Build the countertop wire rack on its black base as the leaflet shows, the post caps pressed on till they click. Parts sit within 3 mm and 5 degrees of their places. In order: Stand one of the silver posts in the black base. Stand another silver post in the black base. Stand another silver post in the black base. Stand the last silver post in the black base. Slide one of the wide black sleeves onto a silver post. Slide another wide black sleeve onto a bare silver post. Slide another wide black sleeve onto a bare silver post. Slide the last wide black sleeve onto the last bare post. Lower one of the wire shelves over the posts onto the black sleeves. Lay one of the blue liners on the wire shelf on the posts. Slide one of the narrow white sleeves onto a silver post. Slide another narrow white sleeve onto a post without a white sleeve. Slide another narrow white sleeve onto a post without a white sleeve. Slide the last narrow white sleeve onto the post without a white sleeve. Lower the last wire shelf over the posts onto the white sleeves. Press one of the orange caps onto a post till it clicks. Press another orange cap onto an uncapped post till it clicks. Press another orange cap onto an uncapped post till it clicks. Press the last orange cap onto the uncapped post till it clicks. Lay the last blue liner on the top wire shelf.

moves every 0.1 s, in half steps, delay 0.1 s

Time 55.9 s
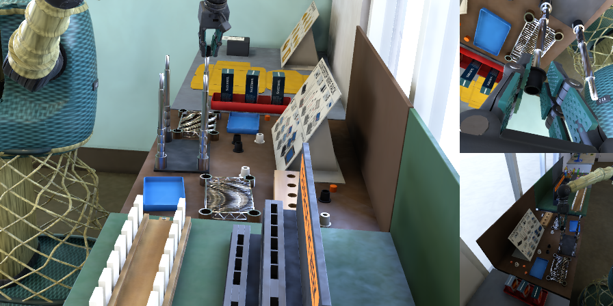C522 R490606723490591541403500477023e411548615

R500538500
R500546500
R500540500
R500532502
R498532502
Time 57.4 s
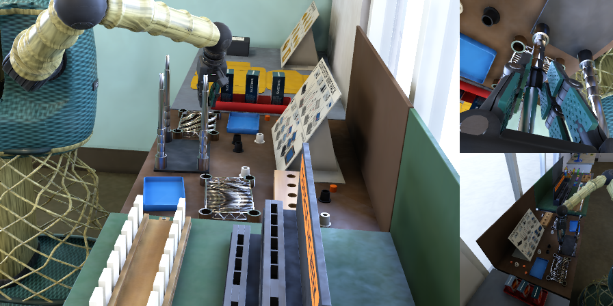C522 R490646723490591541403500477023e421560612

R500504500500500500504
hold
hold
hold
hold
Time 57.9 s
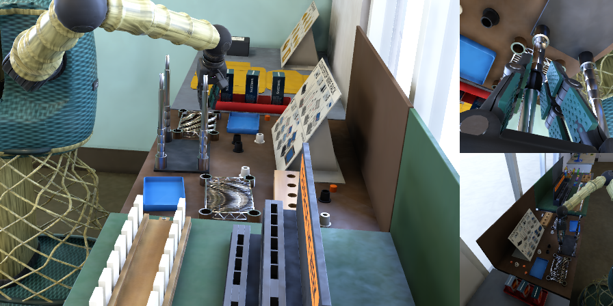C522 R490646723491590542403500477022e421560612

R498502502498500500518
hold
R500500502
hold
R502492496
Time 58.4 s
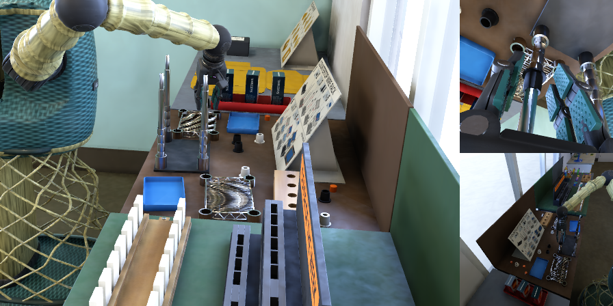C522 R490647723490591541403500477040e421560612

R503476490
R505456482
R506440474
R506436470
R506444474
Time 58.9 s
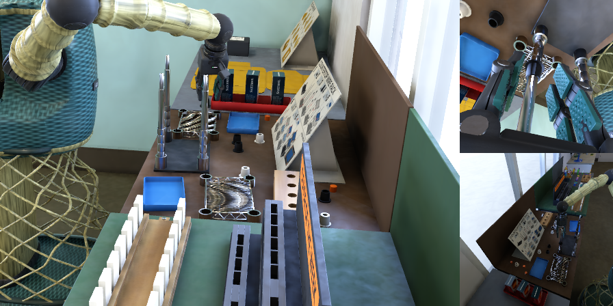C522 R491634717491591541403500477040e415558610

R508460477
R514478477
R528492466500500500505
R543504449
R556514436e509528487
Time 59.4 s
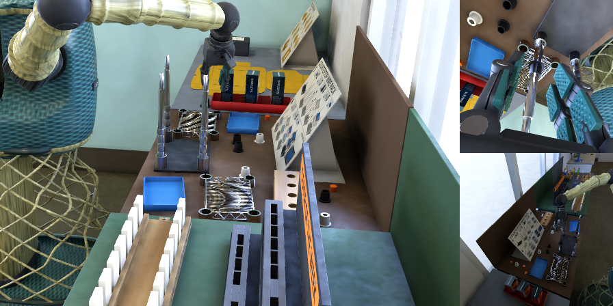C522 R498629708491591541403500477045e412559608

R561520430e513530489
R565522427e516526493
R565522427
R565524427
R565524427
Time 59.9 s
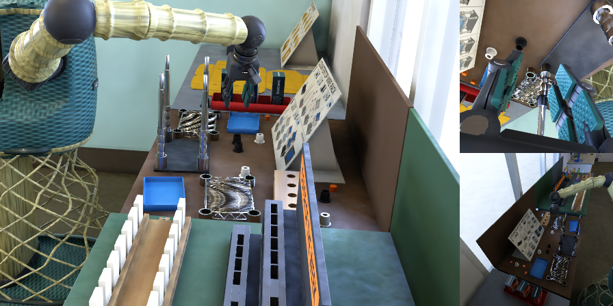C522 R513634689490590542403500477045e416565606

R567524427
R567522427
R567526429
R570530433e539526511
R570534437
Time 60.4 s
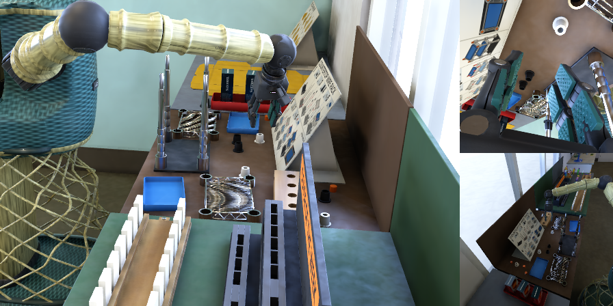C522 R534642667490590542403500477045e426572608

R572536437
R572538439
R572540441
R572540441
R570540441
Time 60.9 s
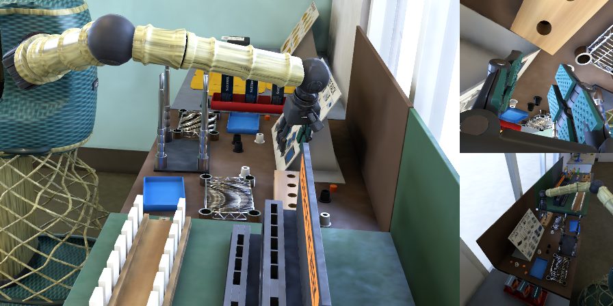C522 R553652649490590542403499477045e441581616

R570542443
R570544445
R565542449498500498500e563560546
R555538458
R540532469
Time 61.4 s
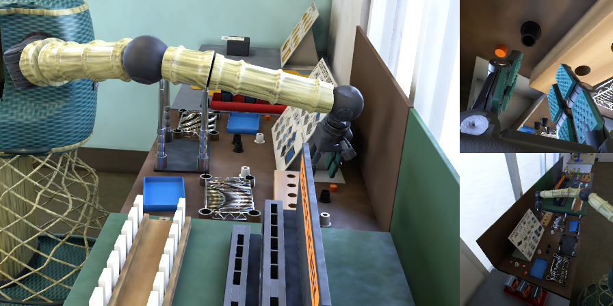C522 R570664634490590541403500477045e458595628

R527524482
R514514493
R506506498
hold
hold
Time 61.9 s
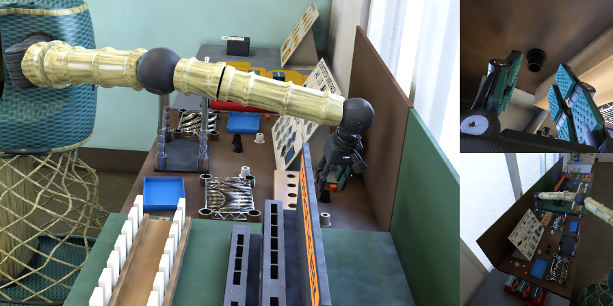C522 R574667631490591541403500477045e463601633

hold
hold
R500512506
R501528508
R501540508
